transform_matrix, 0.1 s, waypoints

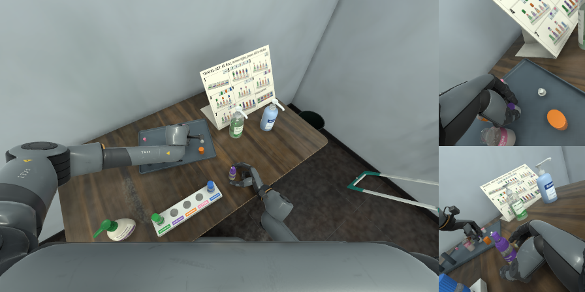R 421 -63 39, 24 88 -40, 97 -26 1, 54, tips 17 12 123, 27 82 125, 6 82 124, -13 40 66. L 599 156 35, 0 0 -100, -99 -17 0, 13, tips 17 -33 124, 25 -60 125, 6 -66 125, -13 -40 62. Base. Head 0 57. Camera 120 0 727, 55 0 -84, 0 -100 0
right matrix: 0.097 0.966 0.239 0.421 0.388 -0.258 0.885 -0.063 0.916 0.007 -0.400 0.039; gripper: 0.054; thumb: 0.017 0.012 0.123; index: 0.027 0.082 0.125; middle: 0.006 0.082 0.124; ring: -0.013 0.040 0.066
left matrix: 0.170 -0.985 -0.002 0.599 -0.985 -0.170 0.000 0.156 0.000 0.002 -1.000 0.035; gripper: 0.013; thumb: 0.017 -0.033 0.124; index: 0.025 -0.060 0.125; middle: 0.006 -0.066 0.125; ring: -0.013 -0.040 0.062
base: 0.000 0.000 0.000
head: -0.002 0.994

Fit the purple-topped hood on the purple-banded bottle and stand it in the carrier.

right matrix: 0.095 0.967 0.237 0.421 0.389 -0.255 0.885 -0.063 0.916 0.008 -0.400 0.039
left matrix: 0.169 -0.986 -0.006 0.599 -0.986 -0.169 0.005 0.156 -0.006 0.005 -1.000 0.035; gripper: 0.000; thumb: 0.019 -0.050 0.118; index: 0.024 -0.052 0.122; middle: 0.006 -0.056 0.122; ring: -0.013 -0.040 0.061
head: -0.014 0.982
